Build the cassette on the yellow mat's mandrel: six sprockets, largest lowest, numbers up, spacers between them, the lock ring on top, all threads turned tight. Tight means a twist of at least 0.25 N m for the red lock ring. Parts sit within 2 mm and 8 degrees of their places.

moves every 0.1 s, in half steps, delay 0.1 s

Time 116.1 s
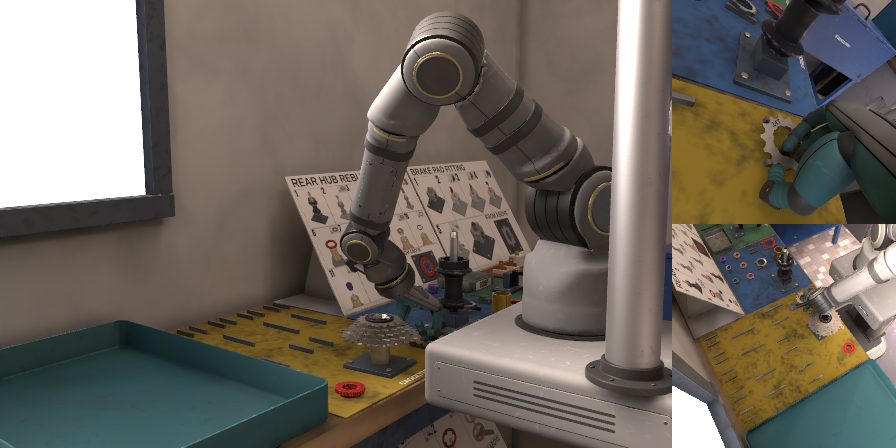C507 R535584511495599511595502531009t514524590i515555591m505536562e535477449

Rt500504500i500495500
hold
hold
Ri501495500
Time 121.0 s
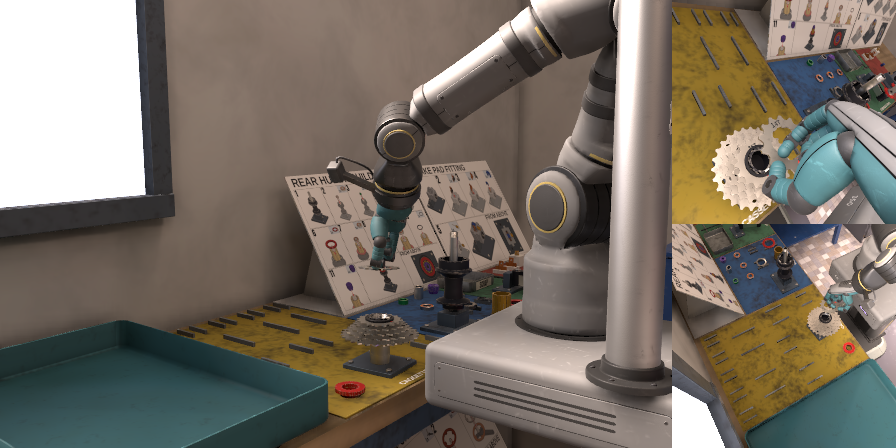C507 R517548484479597488525517595002t514528591i516546592m505538553e587464434

R503548500e499544502
R503560500e494550501
R500560500e494550501
R500556500e496552502
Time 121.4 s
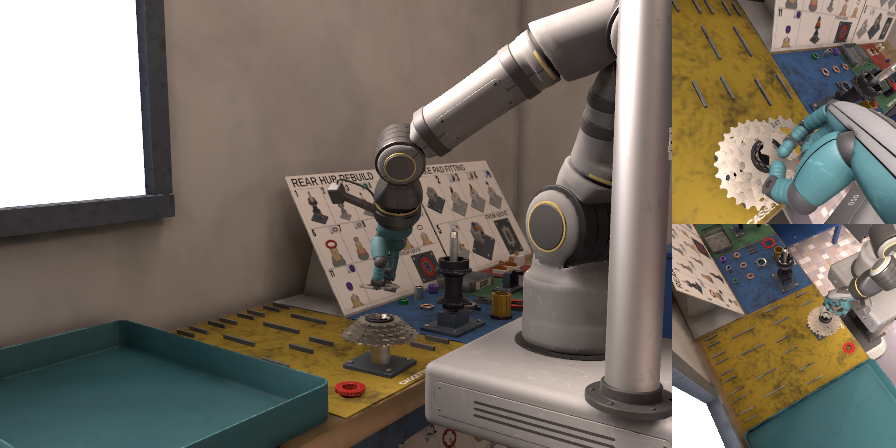C507 R517557484479597488525517595002t514528591i516546592m505538553e587470434

R503546500e503554500
R503530500e508546496
hold
hold
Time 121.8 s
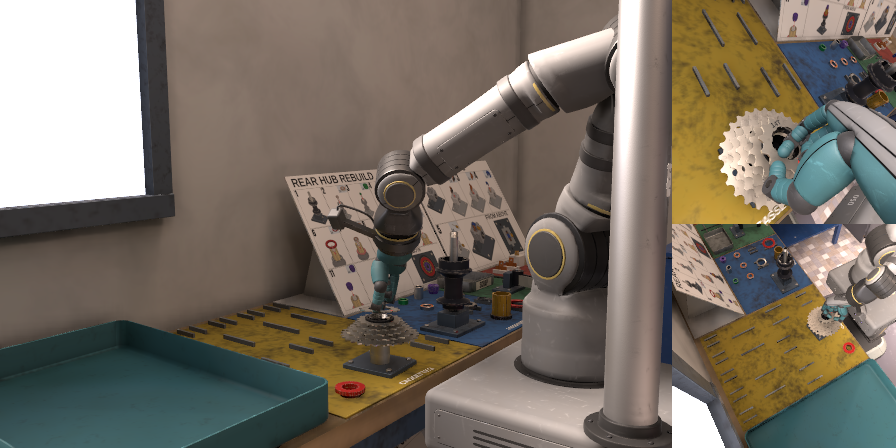C507 R517564484479597488525517595002t514528591i516546592m505538553e587479434

hold
R503502500
R503506500504502498500
R503512500507502498500e491496508
R502512501t501505498
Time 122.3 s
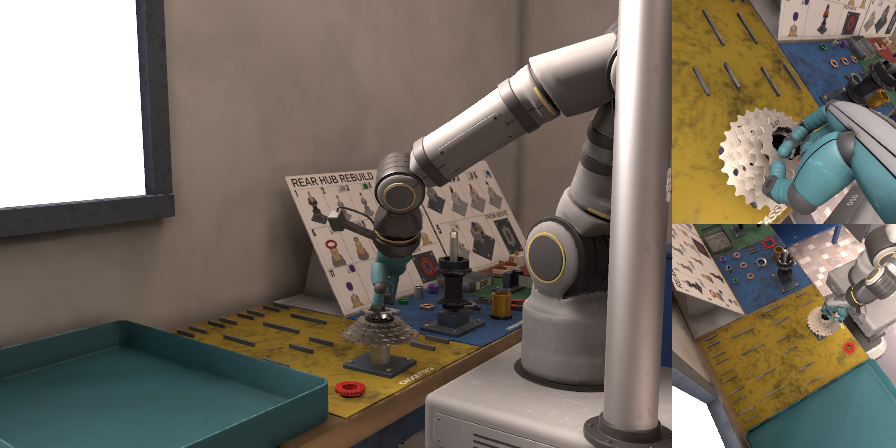C507 R517564484479597488526517595002t514528591i516546592m505538553e587480434

R502510501504500498500
R503506500
hold
hold
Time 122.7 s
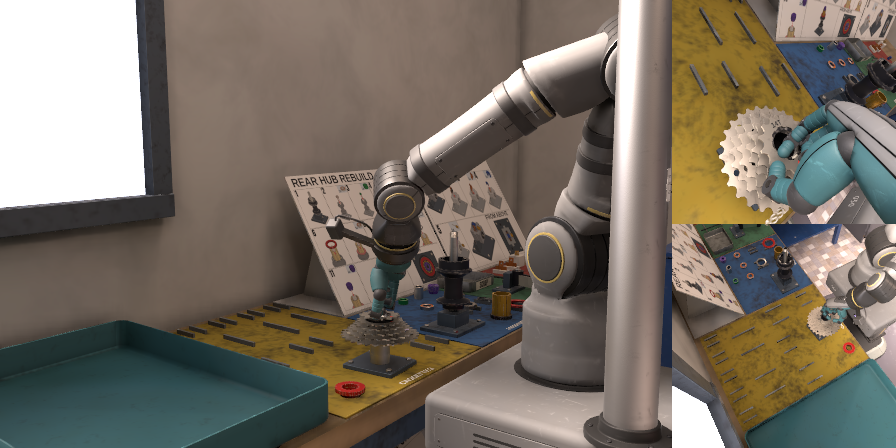C507 R517566484480598492526514596002t515528591i516546592m505538553e586479435

hold
R503498500496500502500
R502496501492498504500e506502499
R502498501
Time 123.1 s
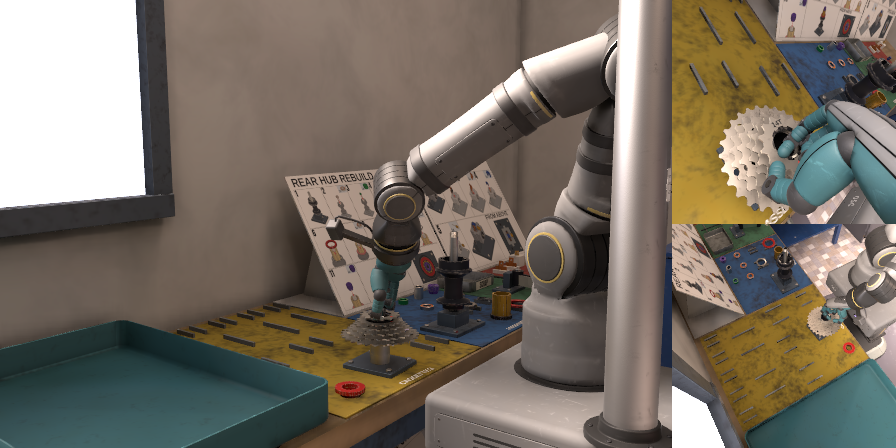C507 R517566484480598491526514595002t515528591i516546592m505538553e586479435

R502500501e499504492
R503502500e496504492
Re498502493
R503502500
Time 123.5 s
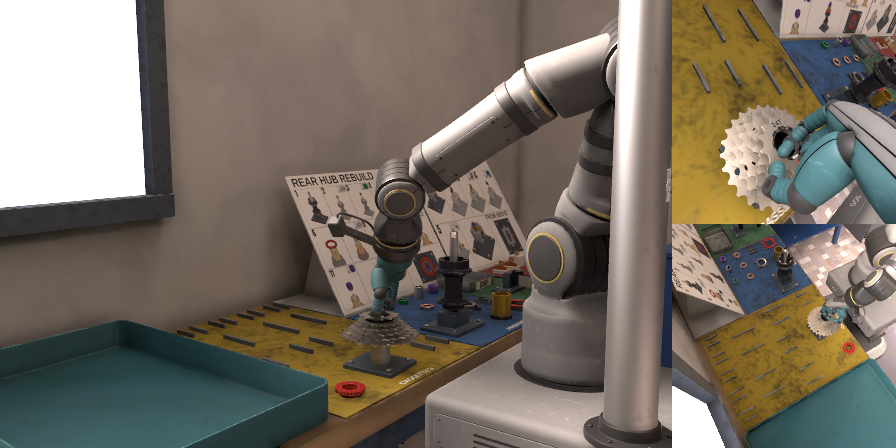C507 R517566484479597488525517595002t515528591i516546592m505538553e586480434

hold
hold
hold
R503498500492498501500
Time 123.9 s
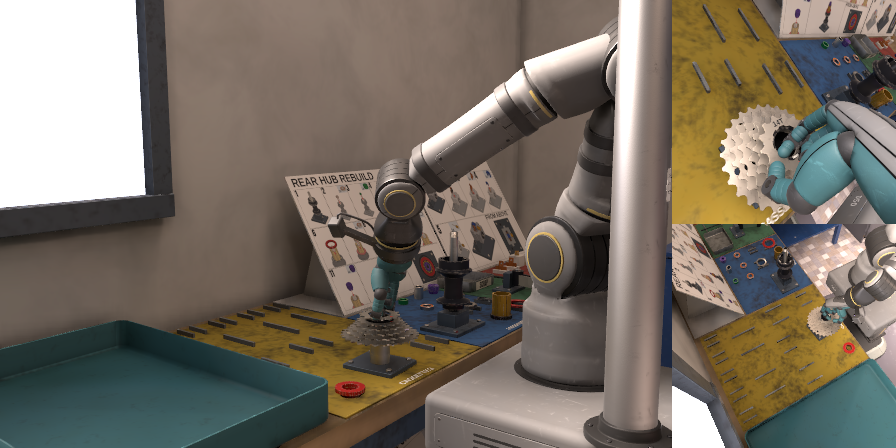C507 R517566484479597488525517595002t515528591i516546591m505538553e586480434

R503496503486498501500e501498508
R503498503486498501500
R502500501e495502496
R501502498
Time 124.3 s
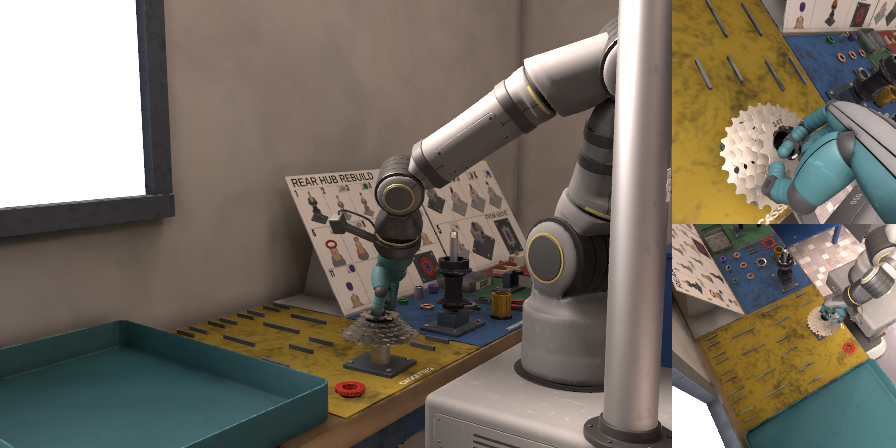C507 R517566484479596482524523594002t515528591i516546591m505538553e586480435

R501502498
hold
hold
R503500500499500502500
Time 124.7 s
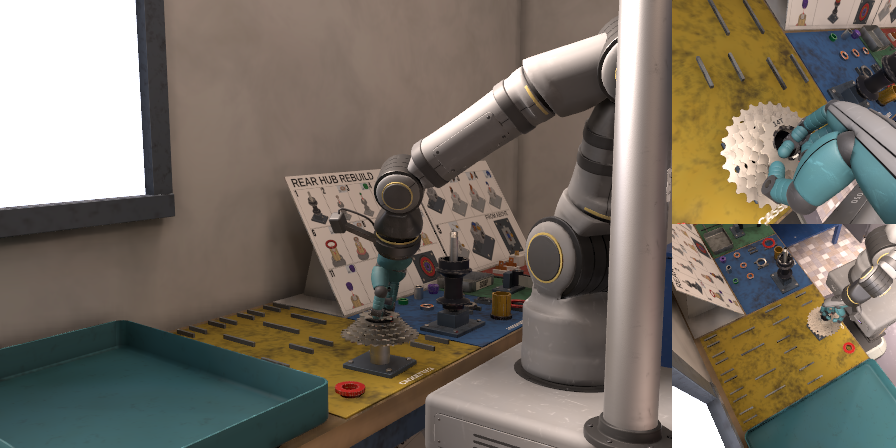C507 R517566484478596481524524594002t515527591i516546591m505538553e586480434

R503498500496500502500e501502496
R503498500496498502500
R502500501
R500502500
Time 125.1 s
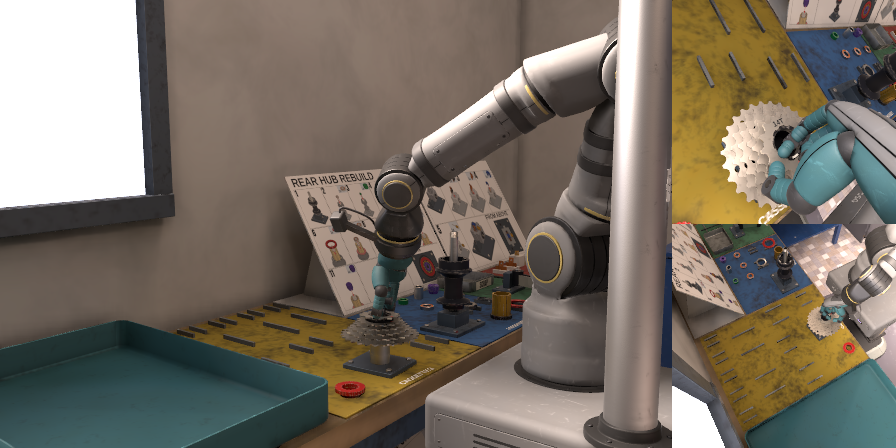C507 R517566484478595479524526594002t515527591i516546591m505538553e586480434

hold
R501502498
hold
hold
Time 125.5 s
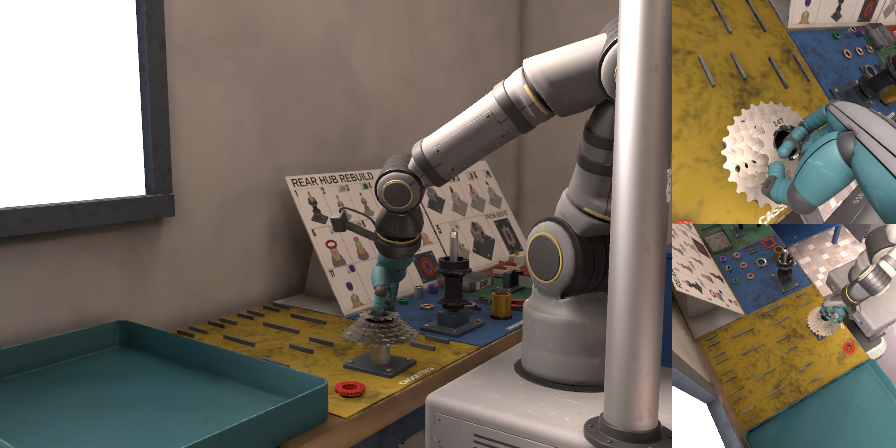C507 R517566484478595479523526594002t515527591i516546591m505538553e586480434

Rt500503498i500498499
Rt500500499i500500501
Rt500499500i500501500
Rt500498500i500502500
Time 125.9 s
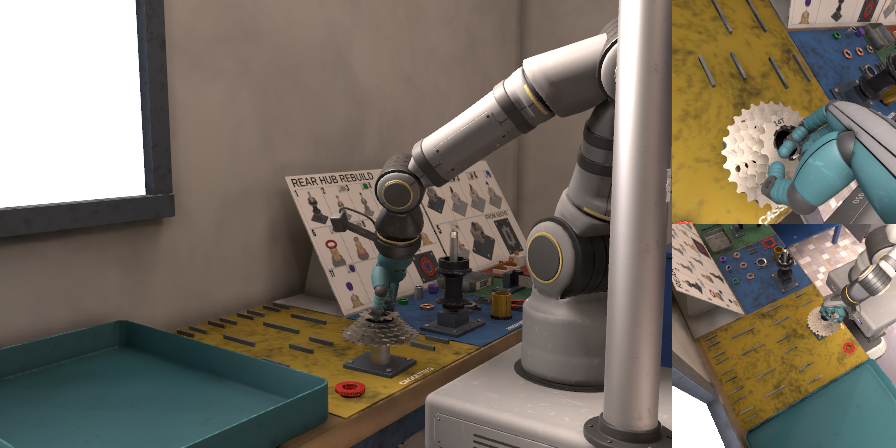C507 R517566484478595479523526594002t515527591i516546591m505538553e586480434

Rt500497500i500503500
Rt500496500i499504500
Rt500495500i499510501m500499503
Rt500498500i498511502m500499506
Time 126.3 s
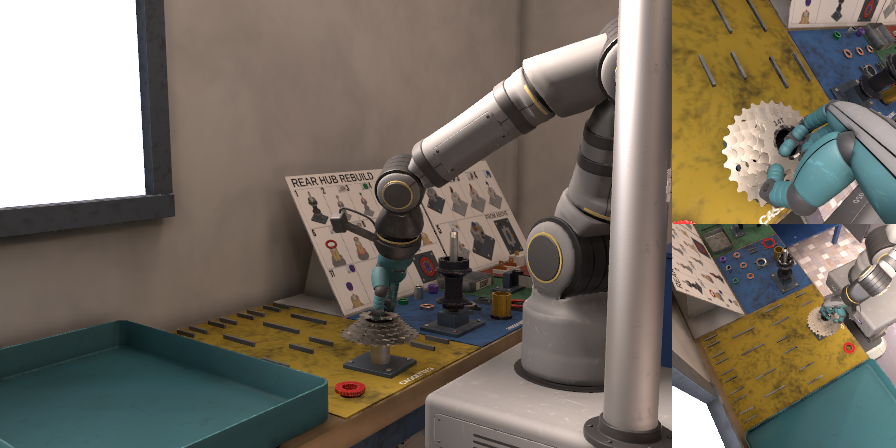C507 R517567484478595479523526594006t515524591i516548590m505538553e586480434

Ri498510502m500499506
Rt500501500i499506501m500500505
Ri499505501m500500504
hold
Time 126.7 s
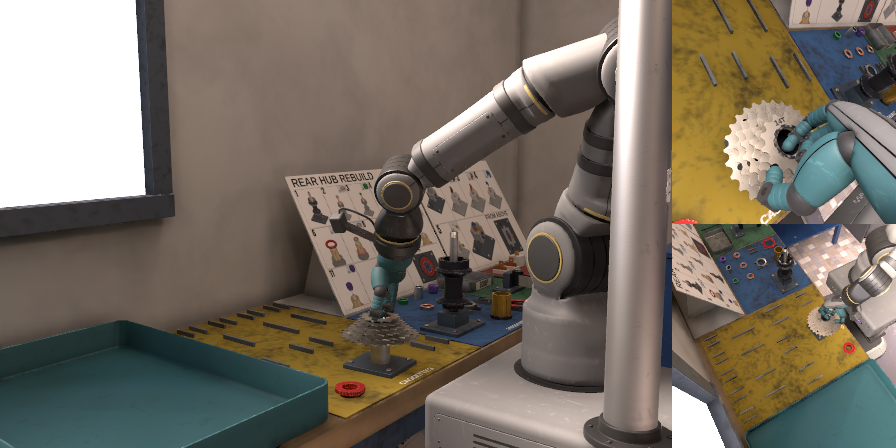C507 R517566483478595479523526594011t515522591i515555591m505537560e586480434

hold
R502484504
R495468509499496502500t500499500i499506502
R478466521505484504500
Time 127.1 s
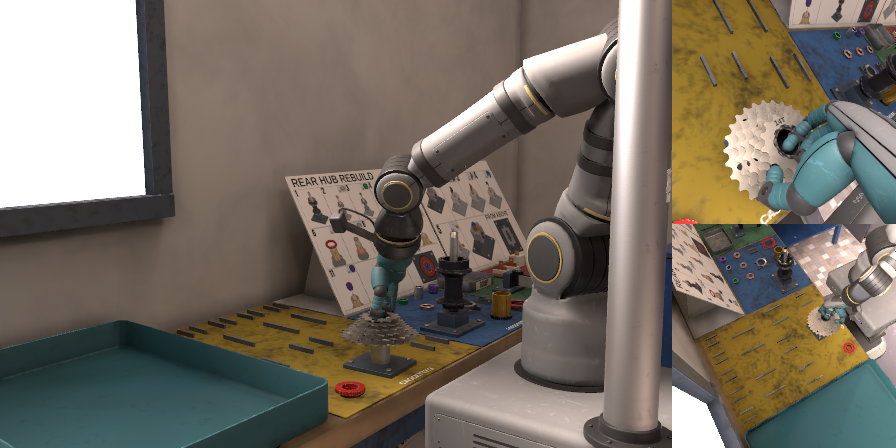C507 R517566483478595479523526594011t514523591i514556591m505537562e586480434

R458474532509470505500t500498500i500501500e475494511
R442488543512460505500i501498499e458490517
R435494547513456506500t499498500i500498499e451486527
R435498547513454506500e455482546
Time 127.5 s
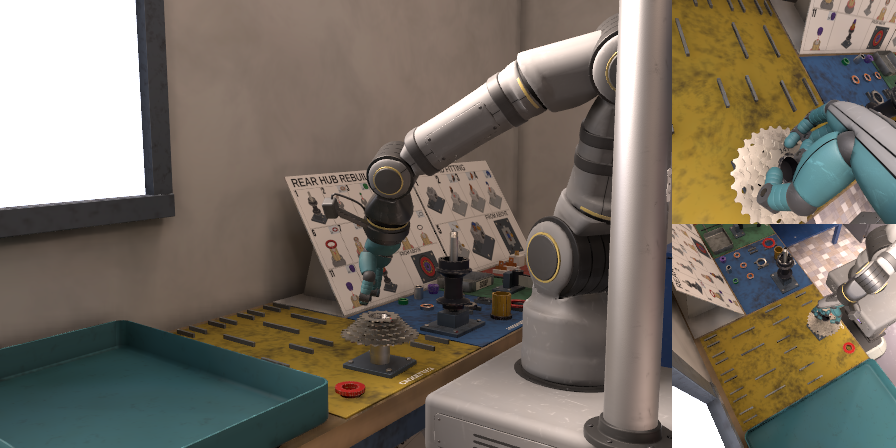C507 R511561488479596480509523597015t514521591i514560592m505537562e583479435

R435498547513454506500t500498500i500501500e462480559
R433498546513454506500e465480570
R433498543513456506500t500498500i500502500e466482579
R435498537513458506500e472486584
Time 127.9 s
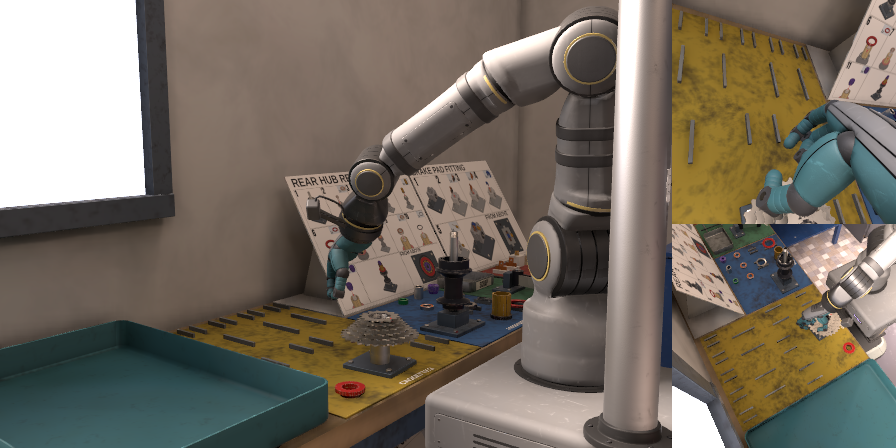C507 R499561496482597482482515597017t514519591i514560592m505537562e575476444

R439502533512460505500e483488608
R447494526511466506500t500498500i500502500e494494599
R458488520508474506500e494498560
R470490511505482507500e484502516
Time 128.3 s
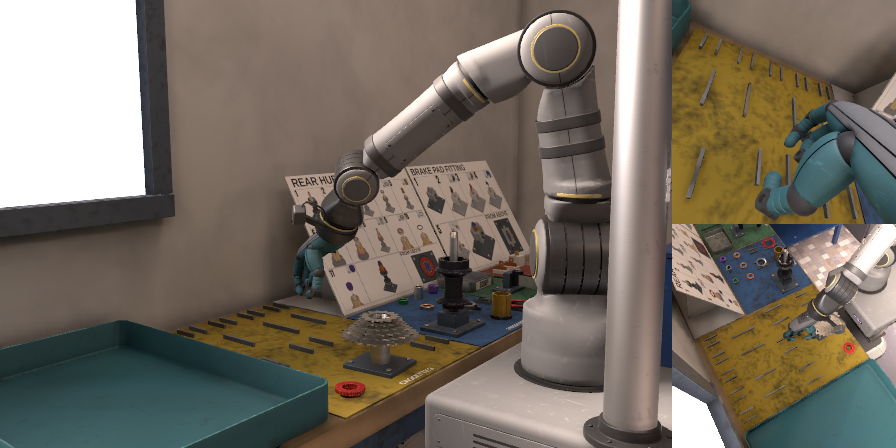C507 R489562502485598484459509591019t514518591i514562592m505537562e572474461

R478498508503486503500e477504494
R481502508502486501500e473506488
R481500510502488501500
R481498510503488503500
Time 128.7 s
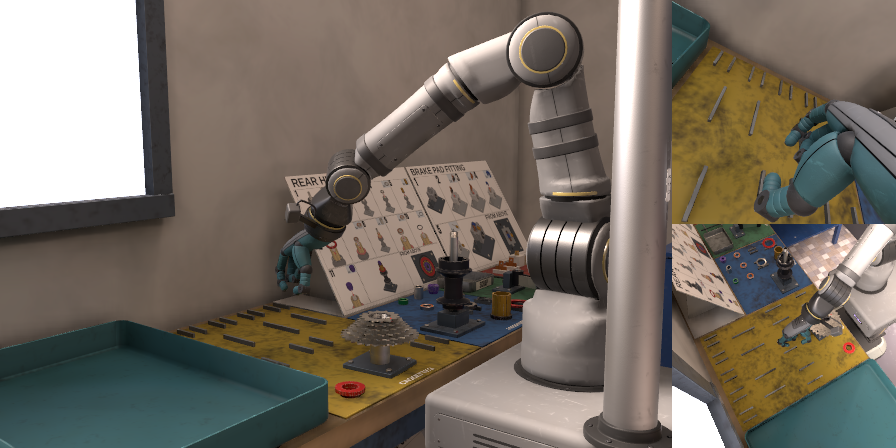C507 R484561504485598485450505587021t514516591i514563592m505537562e569474462

R474498512504482501500t500499500
R458498520506472502500
R447500524509462502500t499498500i499502500
R445500522510456503500
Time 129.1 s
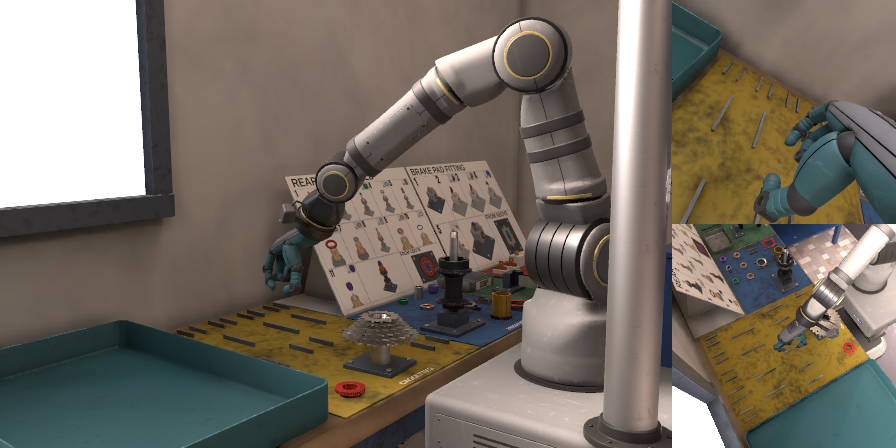C507 R479561506486598486441503581022t514516591i514563592m505537562e564476461

R454500514510454503500t499498500
R466502503510454503500t500499500
R481504492510454503500t500498500i500501500
R495508481510454503500t500499500
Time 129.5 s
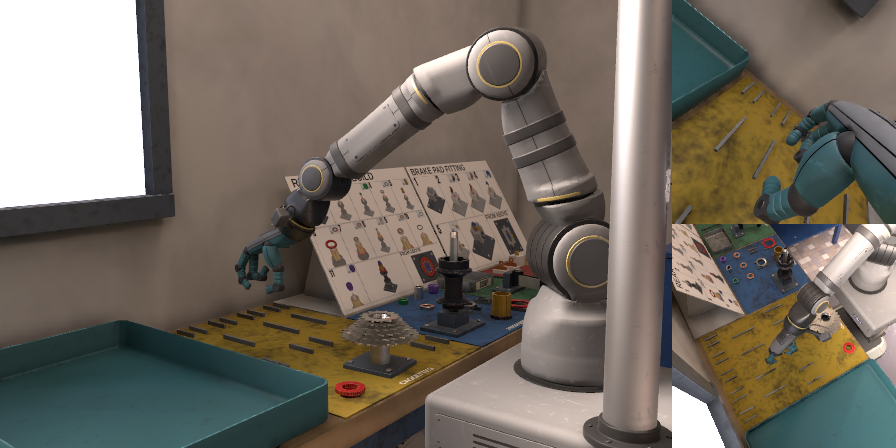C507 R470561509488599488422498563024t513514591i513565592m505537562e558477467

R510510469509454502500t500499500i500502500
R524512458509452502500
R536516450509452502500t500499500
R544516443508452499500
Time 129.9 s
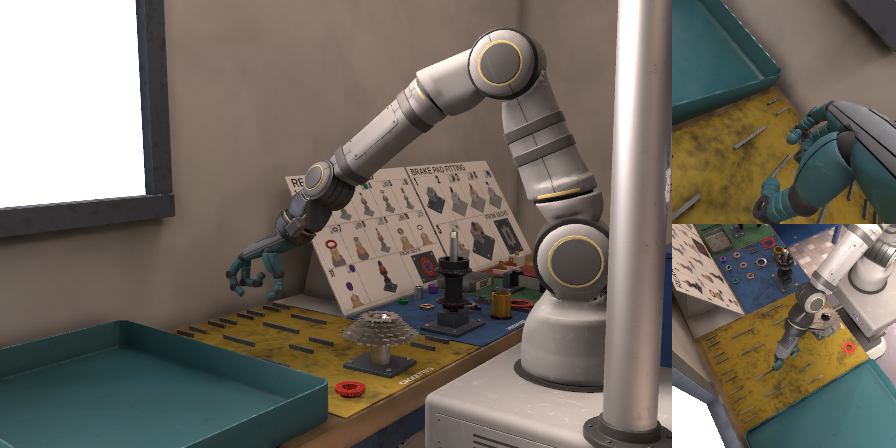C507 R471563505490599490408495540026t513513591i513566592m505537562e560477472

R550520440508452499500t500499500
R551520438508452499500
R551520438507452501500t500499500i500501500
R551520438506452499500
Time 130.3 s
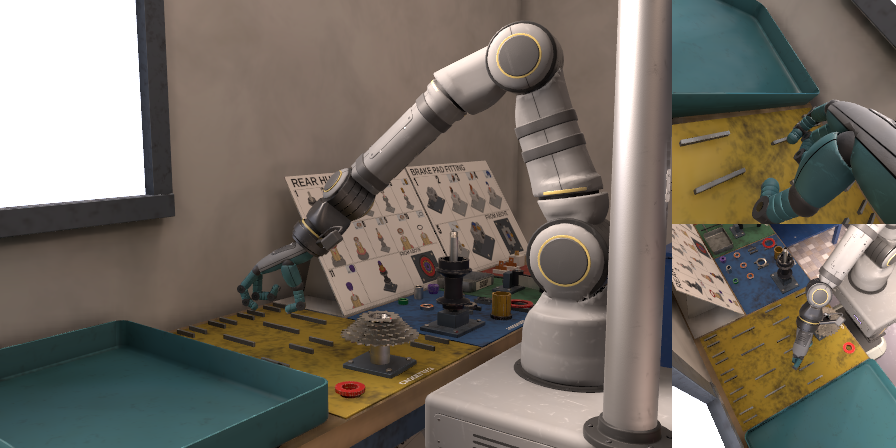C507 R479567495492599493401493512027t513512591i513567592m505537562e566475471

R551520438507452498500t500499500i500501500
R551520438507454498500
R552520437505454497500t500499500i500501500
R551520438505454497500
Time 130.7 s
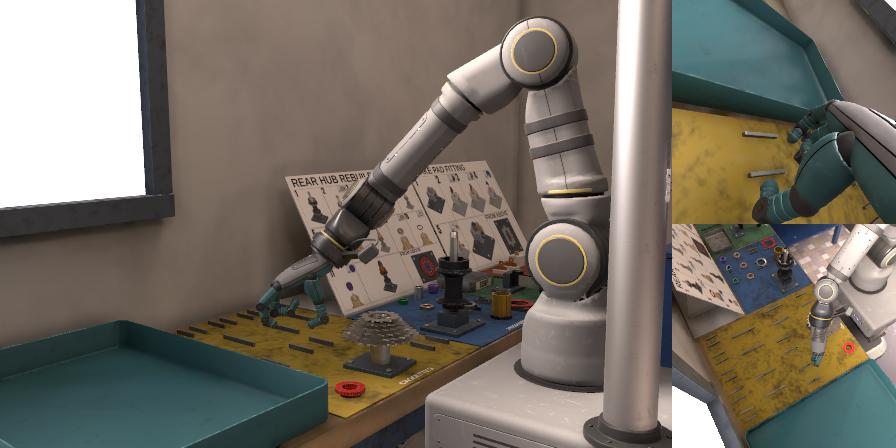C507 R487570485494600496401494484029t513511591i513568592m505537562e570474469

R552520440505452497500t499499500
R551520438505452497500
R552522437504452495500i500501500
R551524438504454495500t500499500
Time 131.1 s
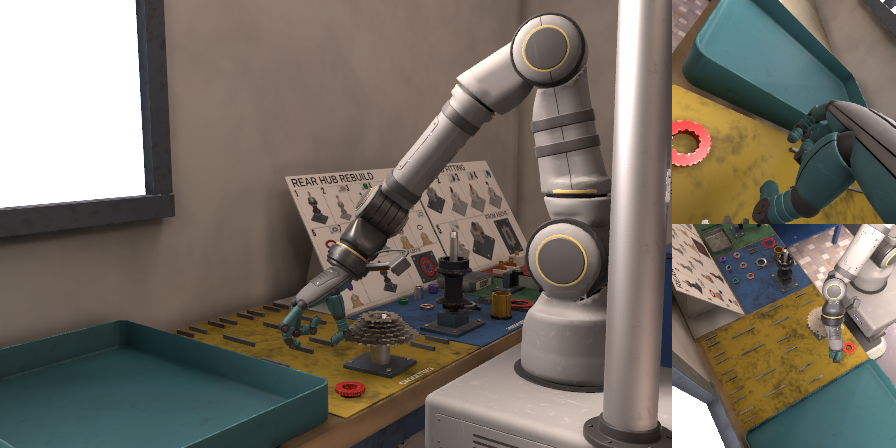C507 R496574474497600498410496458030t513510591i513568592m505537562e572474467

R547526443503456497500
R542526452503460497500
R532520461503470497500
R518512478501482498500
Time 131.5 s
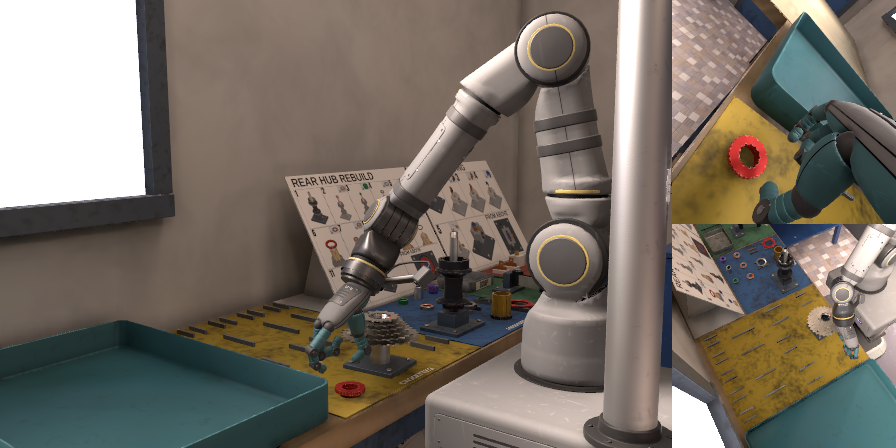C507 R504578464499600500424499435031t513509591i513569592m505537562e572474466

hold
hold
R503500500
hold
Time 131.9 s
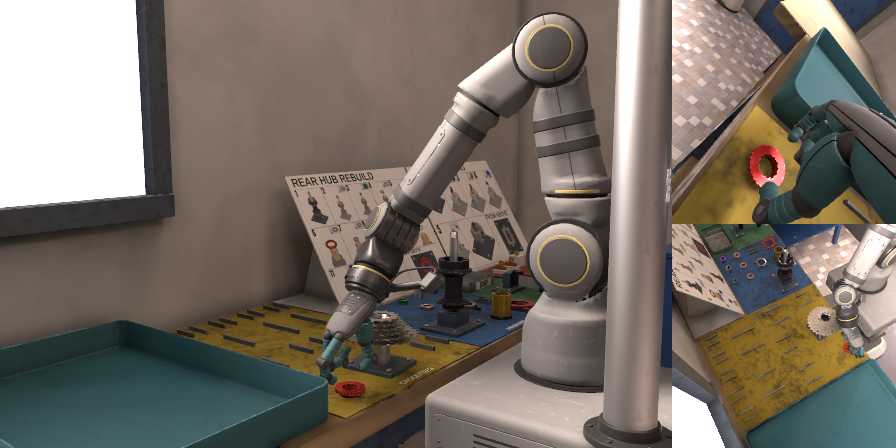C507 R506580462500600500429500429031t513509591i513569592m505537562e572474466

hold
R503508500
R504520501
R504526501
R504526501
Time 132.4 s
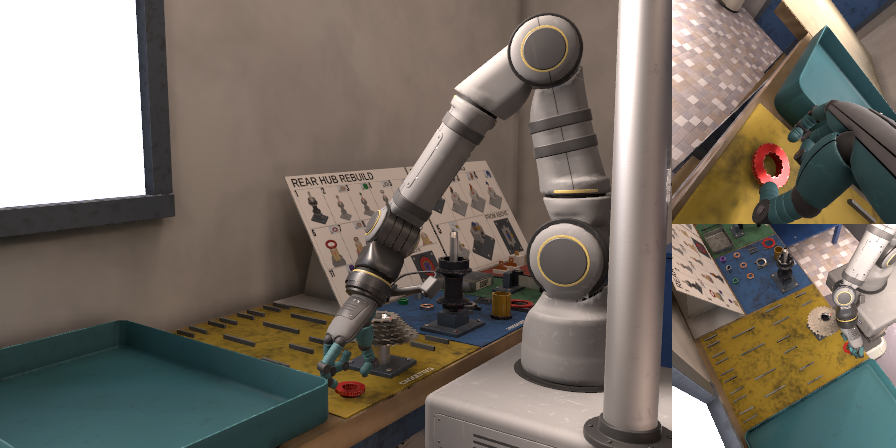C507 R506582462500600500429500429031t513509591i513569592m505537562e570474467

R503518500
hold
hold
Rt500502500i500498500
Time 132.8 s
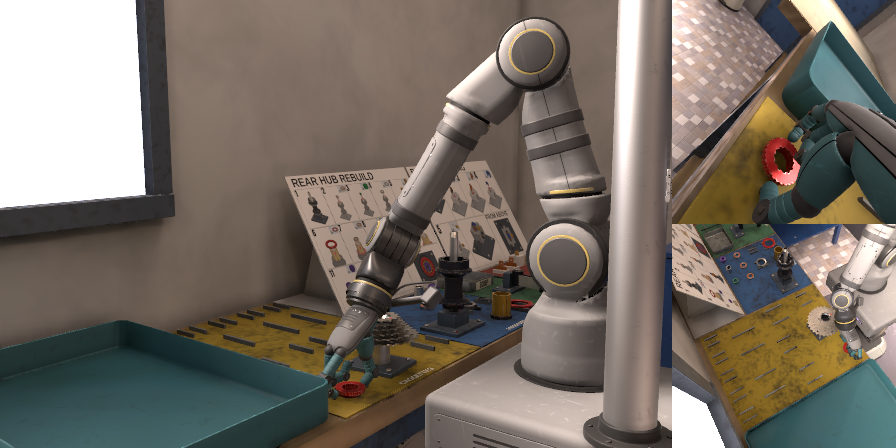C507 R506585462500600500429500430031t513509591i513569592m505537562e567475469

Rt500505500i500496500
Ri500495500
Rt501505500i501495500
Ri501495500
Rt500500499i500499500
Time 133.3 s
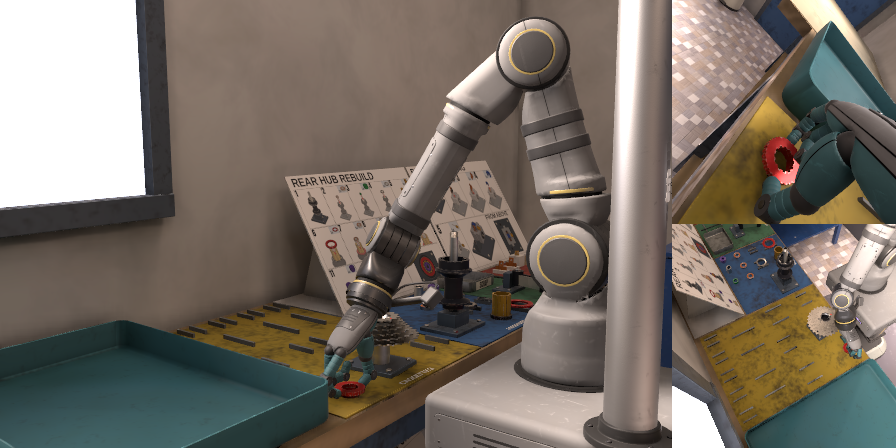C507 R506585462500600500429500430024t513514591i514564592m505537562e567475469

Rt500501499i500498499m500500499
Rt500503499i500496498m500500497
R503498500
R503490500t500505499i501495499m500500497
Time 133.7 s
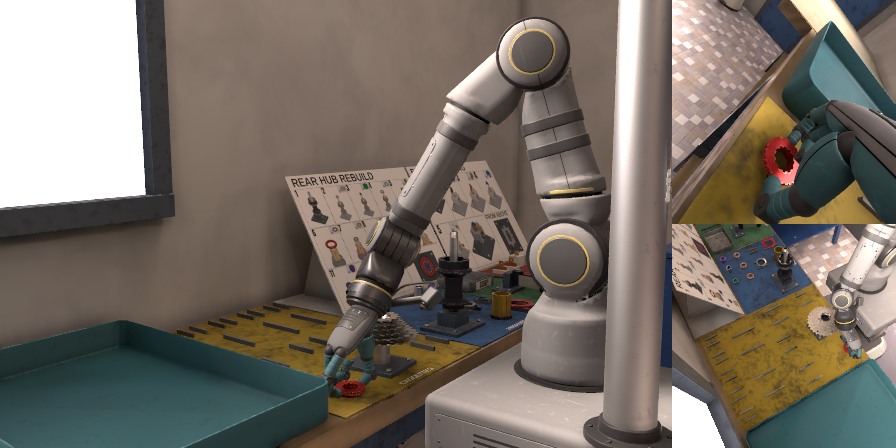C507 R506585462500600500429500430023t513514590i514563591m505537560e567475469

R503480500m500500497
R503474500
R503472500m500500497
R503478500
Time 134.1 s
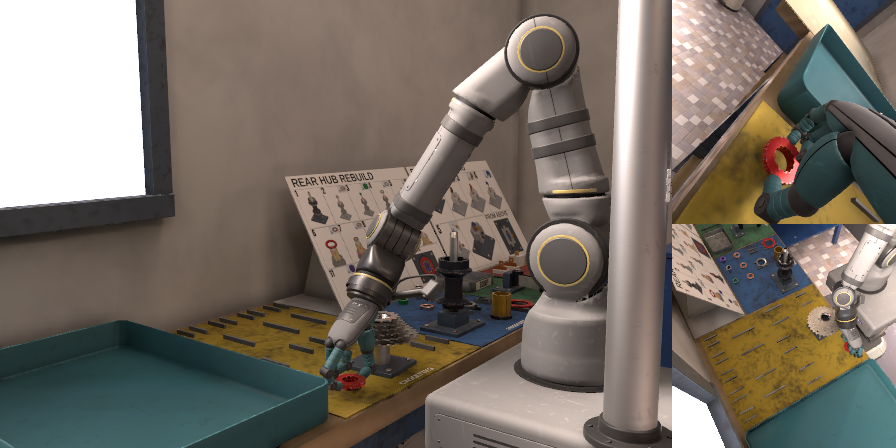C507 R506582462500600500429500430022t513515590i514563591m505537557e570474468

hold
Rm500500498
hold
hold
R502482504500486500500m500501499
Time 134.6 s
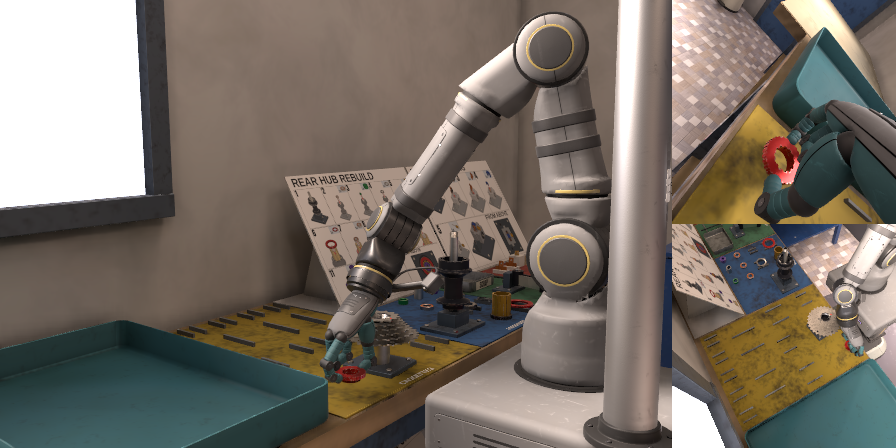C507 R506580462500600500429500430022t513515590i514563591m505537554e572474466

R505466509500472500500
R507452516500462500500
R510446519501456498500
R510444519501454498500
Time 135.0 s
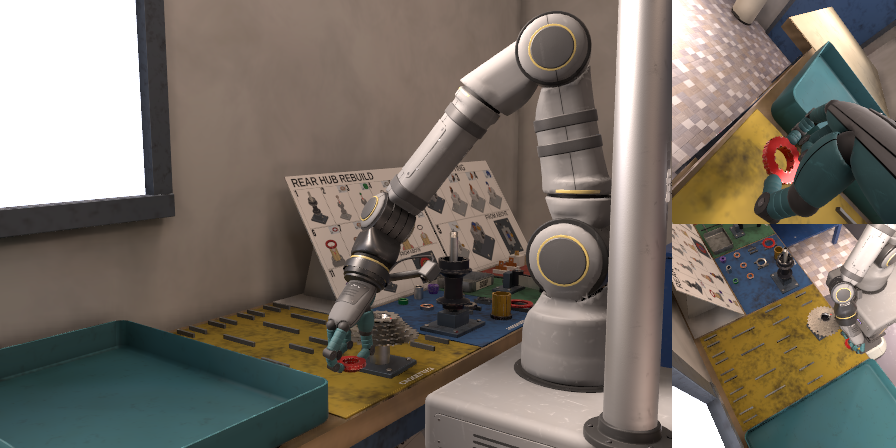C507 R507575463500600500439500421023t513515590i514563591m505538553e573474465

R512444520501452498500
R512450523500452497500
R514456527500452497500
R516464531500454497500
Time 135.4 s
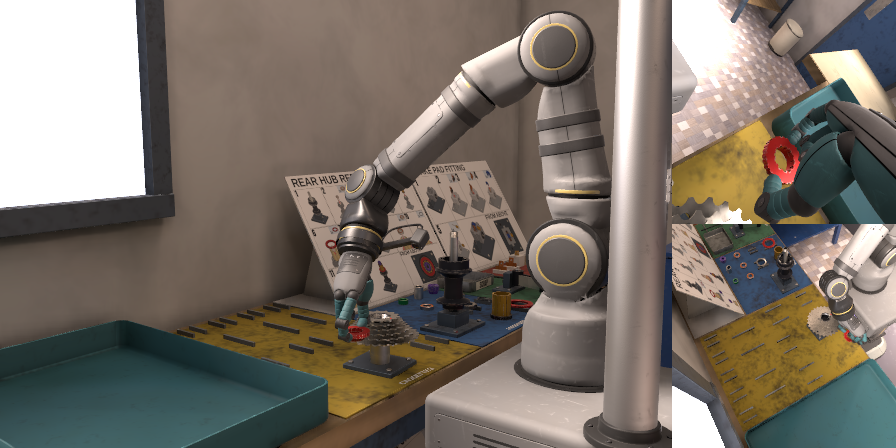C507 R508566467500600501463501407023t513515590i514563591m505538553e574474466

R519472537498454499500
R521482541498454499500
R523490548500452497500
R525498552501452498500
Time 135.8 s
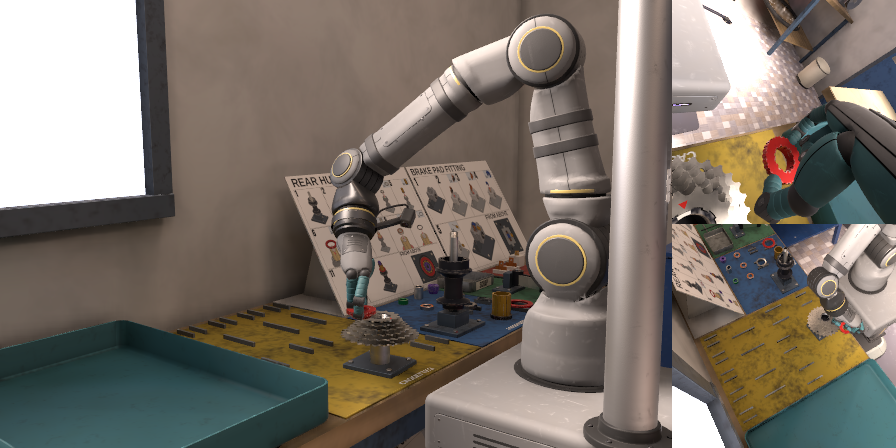C507 R511561473501600501490501401023t513515590i514563591m505538553e571474468

R526502553501452498500
R526504553501452498500
R525506552500454497500
R521514546500456497500
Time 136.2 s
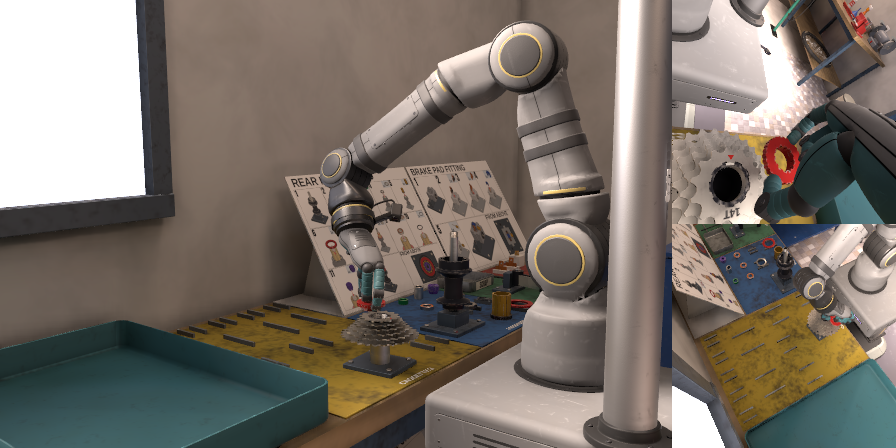C507 R515561482501600501518501402023t513515590i514563591m505538553e566476473

R519518537498462499500
R512516523500474500500
hold
hold
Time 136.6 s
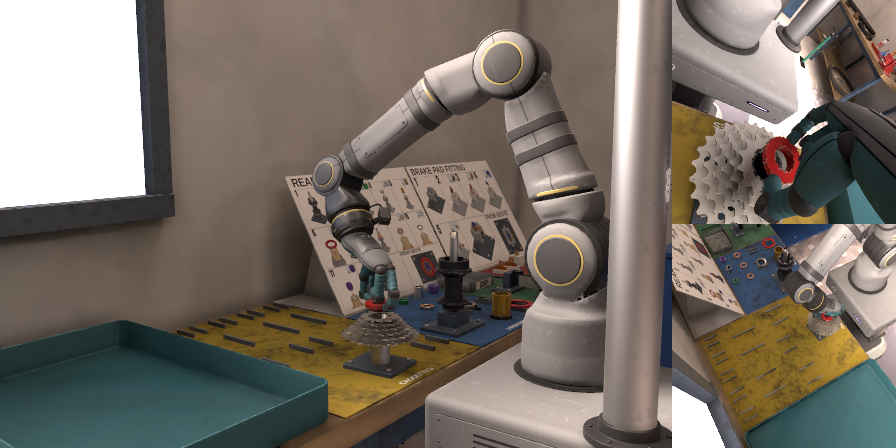C507 R518563489502600501540500408023t513515590i514563591m505538553e562478477

hold
hold
R501506498
R501512498498500499500
R501514498
